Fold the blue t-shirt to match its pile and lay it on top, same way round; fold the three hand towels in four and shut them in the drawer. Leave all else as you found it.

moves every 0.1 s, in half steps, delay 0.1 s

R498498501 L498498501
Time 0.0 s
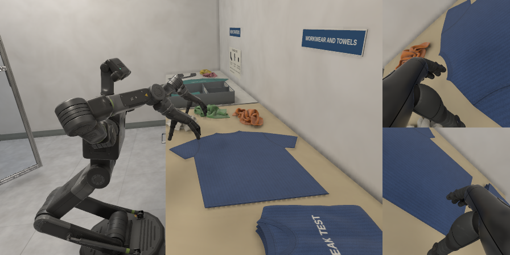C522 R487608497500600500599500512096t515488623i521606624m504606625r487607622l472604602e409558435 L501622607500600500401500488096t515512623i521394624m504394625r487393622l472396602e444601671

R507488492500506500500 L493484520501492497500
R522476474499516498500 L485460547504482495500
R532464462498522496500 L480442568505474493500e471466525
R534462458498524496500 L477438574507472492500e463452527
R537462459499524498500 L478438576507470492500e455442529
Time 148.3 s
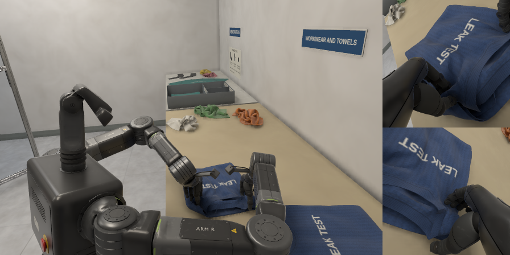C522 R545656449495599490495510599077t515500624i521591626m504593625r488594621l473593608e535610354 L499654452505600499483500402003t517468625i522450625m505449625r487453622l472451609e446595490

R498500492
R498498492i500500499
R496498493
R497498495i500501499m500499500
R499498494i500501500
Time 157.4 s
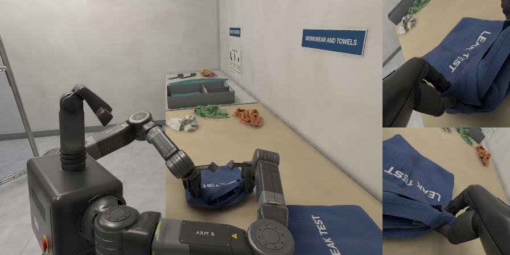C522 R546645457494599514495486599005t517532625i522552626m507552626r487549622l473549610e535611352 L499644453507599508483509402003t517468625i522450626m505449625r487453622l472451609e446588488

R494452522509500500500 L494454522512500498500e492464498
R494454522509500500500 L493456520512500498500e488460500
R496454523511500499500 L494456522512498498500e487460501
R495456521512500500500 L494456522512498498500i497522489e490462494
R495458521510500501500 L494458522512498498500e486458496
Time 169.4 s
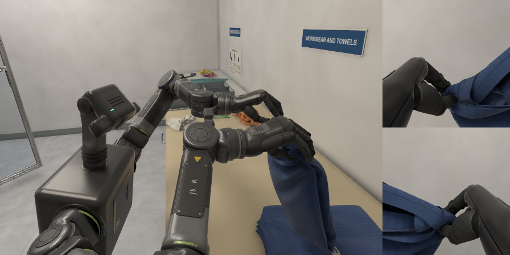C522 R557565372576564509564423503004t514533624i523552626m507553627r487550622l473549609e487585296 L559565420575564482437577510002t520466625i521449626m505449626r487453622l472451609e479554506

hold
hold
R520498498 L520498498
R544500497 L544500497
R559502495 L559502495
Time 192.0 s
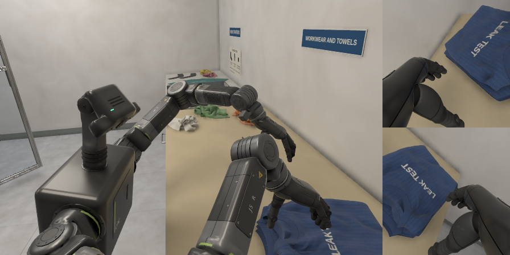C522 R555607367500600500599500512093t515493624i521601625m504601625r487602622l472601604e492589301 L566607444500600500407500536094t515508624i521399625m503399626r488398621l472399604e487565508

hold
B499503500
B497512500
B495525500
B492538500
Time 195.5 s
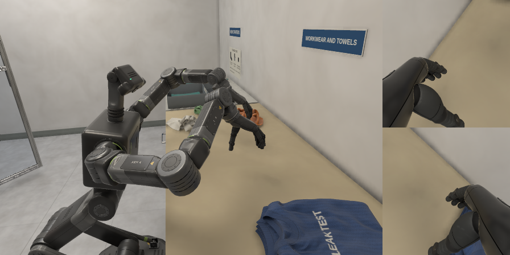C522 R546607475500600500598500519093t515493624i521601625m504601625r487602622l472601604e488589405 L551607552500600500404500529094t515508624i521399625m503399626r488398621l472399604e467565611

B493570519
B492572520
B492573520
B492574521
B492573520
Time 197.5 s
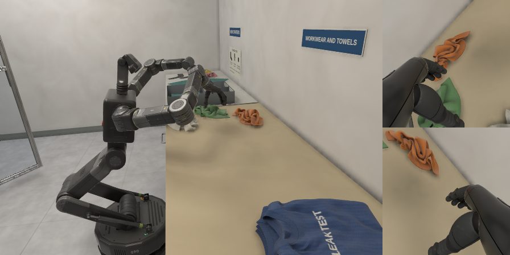C522 R528607602500600500593500538093t515493624i521601625m504601625r487602622l472601604e485589522 L518607679500600500400500510094t515508624i521399625m503399626r488398621l472399604e426565720

hold
hold
R470504516498496501500t500505500i500495500m500496500r500497500l500497501 L467504516501500502500t500496500i500503500m501502500r500504500l500503501
R446512530497494504500t500510500i500490500m500490500r500491500l500493503 L440508528500498504500t500491500i500509500m501508500r500510500l500507503
R430516538498492505500t500513500i500487500m500487500r500488500l500492503 L425510539500498504500t500488500i500511500m500511500r500513500l500508503
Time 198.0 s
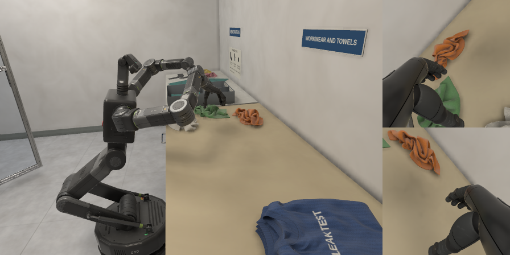C522 R523608605499600499592501540083t515498624i521595625m504596625r487598622l472597606e486589523 L513608681498600500400498509085t515503625i521403626m504402626r488403621l472403606e421566724

R431514540498490505500t500512500i500487500m500487500r500488500l500494503 L424510540500498504500t500489500i500510500m500511500r500513500l500506503
R433516539496490505500t500513500i500487500m500488500r500488500l501491502 L427512538501498506500t500489500i500511500m500511500r500513500l501509502e441520534
R433516539496492505500t500513500i500488500m500488500r500488500l501488502 L427514538499498507500t500488500i500511500m500512500r500512500l501513501e441520530
R432516537497492506500t500505500i500498500m500499500r500493500l500490501 L426512536499498507500t500489500i500511500m500512500r500505500l500512500
R432514537498490505500t501515498i500493499m500497500r500494500l500492500 L424512537501498506500t500497500i500501500m500501500r500502500l500505500
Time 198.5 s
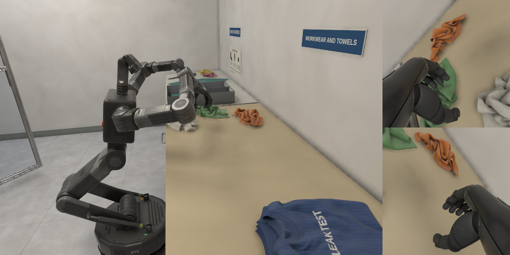C522 R506613615495600496588506547047t515516624i521577625m504578625r487579622l473582610e488589530 L494612692494600500400494507049t515485625i521421626m504421626r488422621l473420609e405572733

R432516537498490505500t500501500i500498500m500497500l500498500e507494533 L426512536501500506500t501486498i500507499m500504499r500502500l500502500
R432516537498490505500t500505499i500495500m500497500l500498500 L428512535501500506500t500499500i500503500e446550527
R432516537497492506500t501516497i500490499m500493499 L426512536501498506500t501493499i500507499m500505499
R432516537496492505500t500498500i500501500m500499500 L427512538501498506500t500504500i500499500m500501500
R432518537497490504500t500493501 L427512538501498506500t500503500
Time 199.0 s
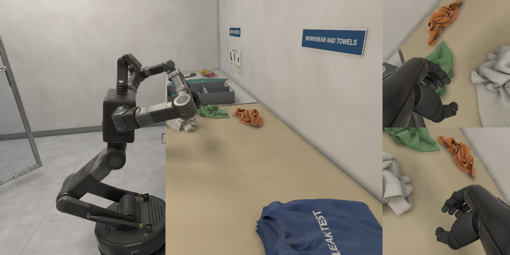C522 R489617625491599493584512553026t516530622i521569624m504573624r487576622l472578610e489587540 L475615701489599500401489506036t515478624i521427625m504425625r488424621l473422609e390585739

R437514535498490505500 L431510533501498506500
R459508520 L456506520
R483502507 L482500505
hold
L500496496
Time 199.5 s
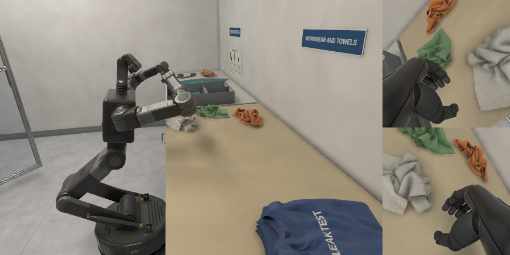C522 R480619630489599492581514557041t515519624i521575625m504575625r487576622l472578610e490587546 L466617706487599501401487505041t515481624i521425625m504425625r488424621l473422609e382592741

hold
R495506507504500495500 L495508498500502500500
R488522520508498486500 L492526493498508496500
R484536529514496481500 L489544488499510494500
R482542533517496477500 L487550484499512494500
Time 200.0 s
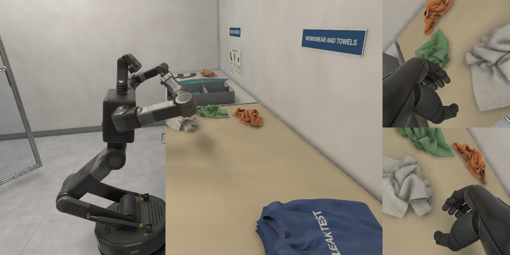C522 R479624634496600497581505558042t515519624i521575625m504575625r487576622l472578610e490589548 L465622705489599500401489509041t515481624i521425625m504425625r488424621l473422609e380595741

R483542532518496479500 L487548484499512494500
R483542532518496479500 L488548486499512494500
R483542532516496480500 L489548488499510494500
R482542533515496478500 L488548486499512494500
R482542533517496477500 L486548487499512494500
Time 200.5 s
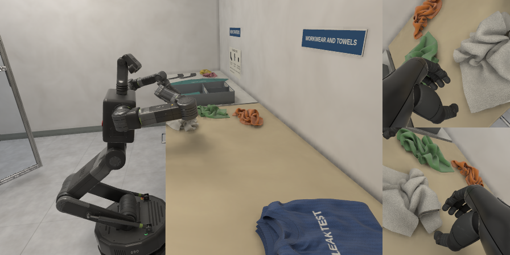C522 R476635643515598512578481560042t515519624i521575625m504575625r487576622l472578610e491596555 L462635702494600500402494520041t515481624i521425625m504425625r488424621l473422609e373603741

R483542532517496477500e500526537 L486548487498510492500
R483542532518496479500e497526540 L488548486498510492500
R483542532516496480500 L488548486501512493500
R486538524514496483500 L490544490500510496500
R492532511 L494534494
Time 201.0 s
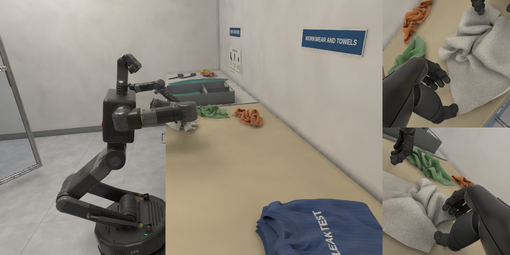C522 R472646652531591526570459558042t515519624i521575625m504575625r487576622l472578610e491604564 L460648699499600500404500529041t515481624i521425625m504425625r488424621l473422609e367609739

R498526501 L498526496
R499524498 L498524496
R499524498 L499526498
R499524498 L499526498
R499524498e498510505 L499526498
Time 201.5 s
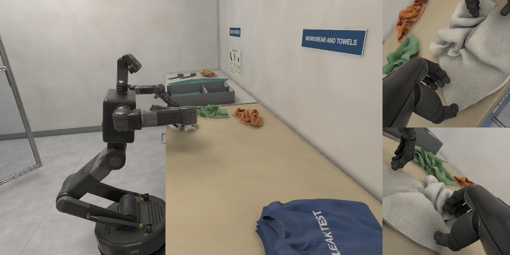C522 R472652653532591527570458558042t515519624i521575625m504575625r487576622l472578610e491609565 L460655699500600500404500529041t515481624i521425625m504425625r488424621l473422609e366610739

R498524496 L499524498
R495518496498500501500 L499518498
R491510491496500505500
R489506488493500508500
R488504486491500509500m500500501 L497506499
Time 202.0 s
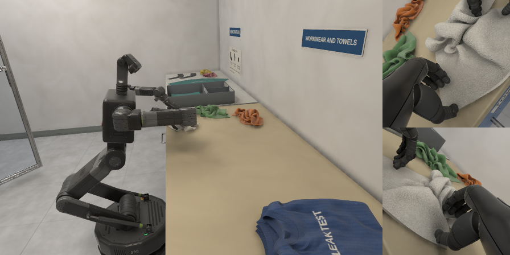C522 R471656652530592525570461559038t516522624i521575625m504575625r487576622l472578610e490610565 L460658699500600500404501529041t515482624i521425625m504425625r488424621l473422609e366610739

R488504486490500510500t499495501r501500500 Lm500499501
R486504487491500509500t499494501 Lt500500501
R486504487492500511500t499493501
R485504485492500511500t499492501
R489506488489500513500r499500500 Lm500499501
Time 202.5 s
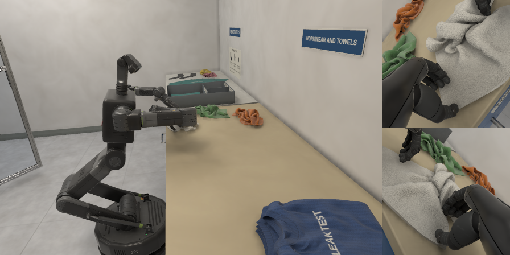C522 R467657649522596519574471561039t515522624i521575625m504576626r488576622l472578610e491610565 L460658699500600500404501529041t515481625i521425625m504425625r488424621l473422609e365610739

R493506492485500515500t500492501e500492500
R497508495485500518500t500491501e500490500
R498510496484500520500t500491501 Li500500501
R498510496484500520500t500492501
R497512495484500520500t500492501m500500499 Lt500501500
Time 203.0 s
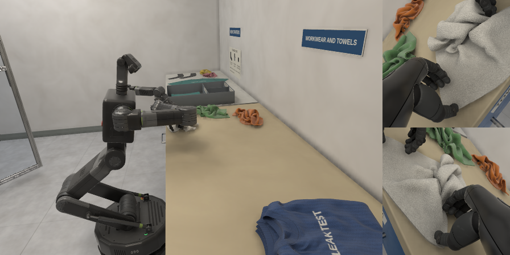C522 R466658648507600506577491564043t515518624i521577625m504576626r487576622l472578610e491608564 L460658699500600500404501529041t515481625i521425626m504425625r488424621l473422609e365610739

R497510495485500515500i500498501 Li501500500
R497510495491500509500t500499500i500499500m500499499r500498500l500499500
Rt500510499i500496500m500497500r500495500l500495500
Rt501520497i500491499m500495500
Rt502526494i500487498m500494499 Lt500501499
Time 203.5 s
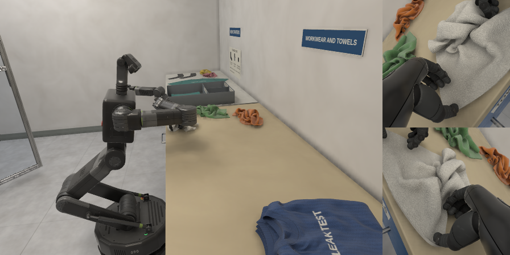C522 R466658647501600502577498564037t515523624i521578625m504573625r487572622l472574610e491608565 L460658699501600500404501529041t515481625i521425626m504425625r488424621l473422609e365610739

Rt501516496i500488499m500494499r500497500l500496500 Lm500498500
Rt500504499r500495500l500495500
Rt499495502i500496500r500495500l500494500
Rt499493503i500497501m500499501r500496500 L499506498501500502500i500499500
Rt499494502 Lt500500501
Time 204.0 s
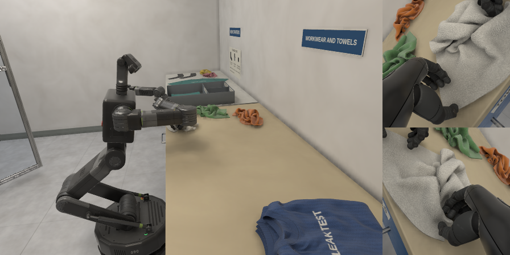C522 R466658647501600502577498564020t516534622i521570624m504566624r487566622l472567610e491608565 L460658699501600499404501529042t515482624i521425626m504425625r488424621l473422609e365610739

Rt500496501i500498501r500498500l500498500
Rm500499500r500497500l500497500 Li499499500m499498501
Rt500498500 L497506499
Rt500498501
Rt500498501 Lt501500500m500499501l500501500
R496512493t501507499i500494499m500498500 L497506499t501495500i500505500m501504500r500504500l500505500
R495510491t502520493i500487497m500494498 L496506500m501505500l500506500
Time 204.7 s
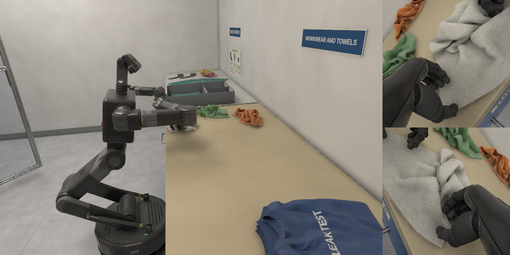C522 R465658647501600502577498564023t515530624i521570625m504565625r487562622l472564610e491608565 L459658699501600500404501529040t515481624i521425625m504425625r488425621l473423609e365610739

R492508490t503531487i500481495m500491497 L494506501m500505500r500504500l500505500
R492506490i499483495m501492497r500499500l500499500 L492506502t500496500i500505500m500505500r500504500l500505500
R491504491t502518492i499486496m501494499r500498500l500498500 L491506500t500496500i500505500m500505500r500504500l500505500
R492504490r500497500l500497500 L491506500t500496500i500505500m500505500r500504500l500505500
R492506490t503518491i500485495m500493498 L491506500t500496500i500505500m500504500r500504500l500505500
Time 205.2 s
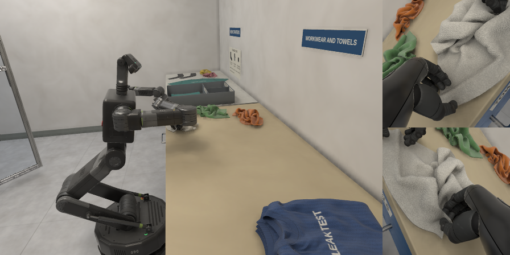C522 R464658646501600501577499564002t516544620i520563624m505559624r487560622l472562610e491608564 L458658700501600500404501529026t515474624i521432625m504433625r488432621l473432609e363611738

R493506492t503520490i500483495m500492498r500497500l500497500 L489506501t500496500i500505500m500504500r500504500l500505500
R493506492 L489506501t500496500i500505500m500504500r500504500l500505500
R491506491m500492497r500498500 L491506500t500496500i500505500m500504500r500504500l500505500
R491506491t502522489i499483494m500492497r500498500l500498500 L491506500t500497500i500505500m500504500r500504500l500505500
R492506490i499482494m500491497 L491506500t500496500i500506500m500504500r500504500l500505500
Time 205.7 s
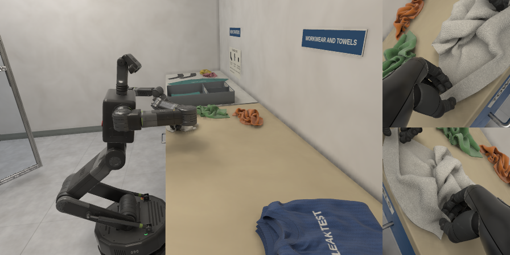C522 R463657645501600501577499564001t517544621i521562625m504558624r487557622l472559610e491608564 L457658700501600500404501529014t515468624i521439626m504439625r488438621l472440609e361612737

R493506492r500498500 L491506500t500496500i500506500m500504501r500504500l500505500
Rt503523488l501498500 Lt500496500i500506499m500504500r500504500l500505500
Ri498481493m501490496r500498500 Lt500496500i500506499m500505500r500504500l500505500
Lt500495500i500506500m500505500r500504500l500505500
Rt503524488 Lt500494500i500504500m500505500r500504500l500505500
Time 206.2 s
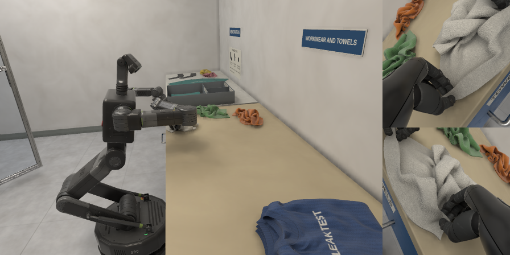C522 R462657645501600501577499564001t516543621i521561625m505557625r487554622l473556610e491608564 L456658700501600500404501529005t515465625i521445626m504444626r488444621l472448609e360613737

Rl500499500 Lt500493499i500500499m500506499r500504500
L497508499t500497499m500506499r500504500
Rr500499500 Lm500506499r500504500
Rt503525487 Lt501487496i500509498m500503498r500505500
Lt502473490i499516495m501505497
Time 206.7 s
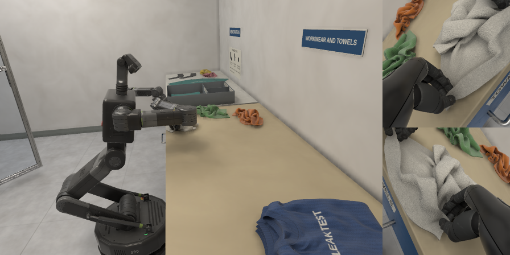C522 R462657645501600501577499564001t516543621i521561625m505557625r487553622l473555610e491608564 L456658700501600500404501529003t515465625i521444626m504449626r488450622l472451609e361612737

Lt504462482i499521491m501508495
Rm500490495 Lt505461480i498521490
R500508496
hold
hold
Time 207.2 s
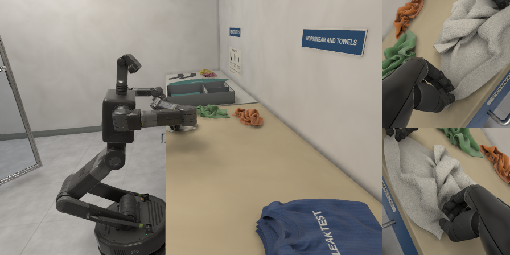C522 R462657645501600501577499564001t516544621i521561625m504557625r487553622l473555610e491608564 L456658701501600500404501529000t516462625i523447626m504447626r488453621l472451609e360612737

Lt504463481
R500504496 L499502498
R502490495499504498500 L501488497499500498500
R503472494500508496500 L504472498497498495500
R505460493503510494500i499480492e499470507 L504458498498498492500
R503454494504510495500l500499500 L504454498498498492500i496519491
R503454494504510495500 L502454499499498494500t504463481i496520491m501511495
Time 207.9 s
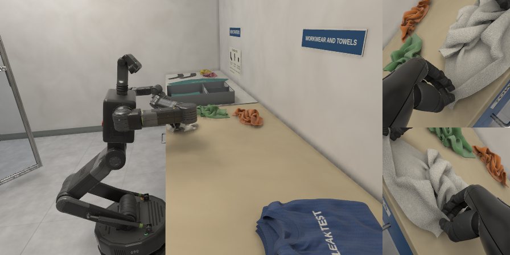C522 R463651644504600503581495559001t516544621i520561625m504557625r487553622l473555610e491604565 L457652701505600498404505528000t516462625i523447626m504446626r488453621l472451609e359614737

R504454495503510494500 L504454500499498494500
R504458495503508494500 L504456500499498494500
R504460495503508494500e496460505 L504460498499498494500i498521490m500511494
R503474496503506496500e496466502 L502474499498498496500e500508500
Re497482504
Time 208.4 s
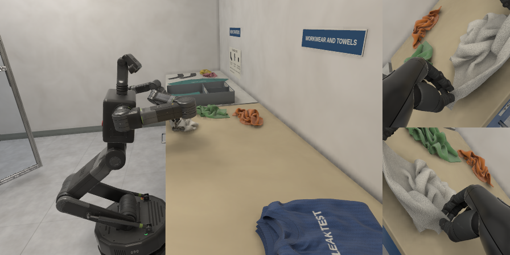C522 R465641643509599505584489553001t516544621i520561625m504557625r487553622l473554610e490596566 L458642701510599497404510526000t515461625i521446626m505447626r488453621l472451609e359614737

hold
hold
hold
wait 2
R501498497 L501498497
hold
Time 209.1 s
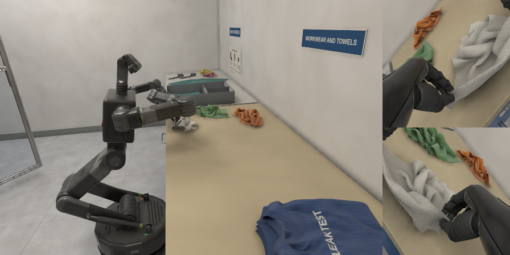C522 R465641643509599505584490553001t516544621i520561625m504557625r487553622l473554610e490595566 L458642701510599497404510526000t515461625i521446626m505447626r488453621l472451609e360614737

hold
hold
R511472492503510494500e493456499 L510470497501492493500
R523444488507520487500e483410498 L523440496499484485500
R531424485507524483500e476396497 L528422496499480482500
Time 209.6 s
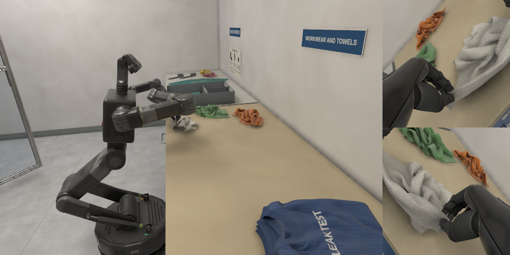C522 R467636642513599507587485547001t515544621i520561625m504557625r487553622l473554610e489587565 L461636701515599497403515521000t515461625i521446626m505447626r488453621l472451609e361613737

R531426485507524483500e474404494 L528424496498478483500
R532428487507524485500e466406491 L528426496498478483500
R530428488507526485500e459406495 L529426495498478483500
R529428486505526484500e456412495 L528426496499480482500
R529428486505522484500e454420491 L528426496499480482500
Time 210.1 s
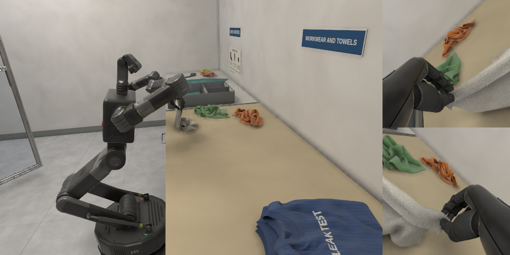C522 R476618639529595507592470526001t515544621i520561625m504558625r487553622l473554610e480563563 L469618701529596500404529502000t515461625i521446626m505447626r488453621l472451609e369607740

R525426487505514484500e460438485 L523424492499488482500
R517424486504506482500e471454480 L517424489499496482500t505463481
R513422486504502482500e476466477 L512422489501500481500
R512422489506500481500e478470476 L512424489501500481500
R512424489504500482500e480474477 L514424488501500481500
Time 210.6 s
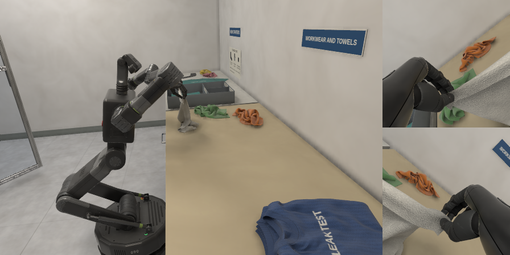C522 R482599637543590509588456519001t515544621i520562625m504558626r487553622l473554610e472552557 L474599699544590501410544497000t515461625i521446626m505446626r488453621l472451609e374600741

R514422488504500482500e479474475 L515422490501500481500
R514426488504500482500e479476478 L512424489501500481500
R513426486504500482500e479478478 L512426489501500481500
R511424487504500482500e479478478 L512424489501500481500
R512424489504500482500e479478478 L514424488499500482500
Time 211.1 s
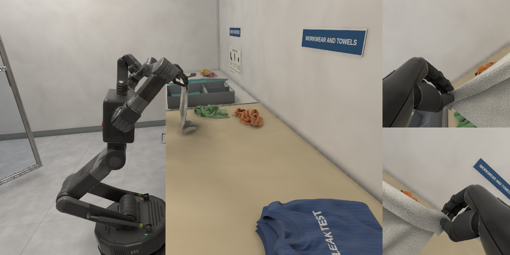C522 R486579635557582511580442517000t515545621i520562626m504558626r487553622l473554610e467545551 L478579697558581502419558497000t515461625i521446626m505446626r488453621l472451609e379593741

R514424488506500481500 L514424488501500481500e523474496
R514426488506500481500 L512424489501500481500e525476495
R514424488504500482500e490492482 L512426489501500481500e529482498
R514424488504500482500e494496485 L514424488501500481500
R514424488504500482500 L515424490501498481500
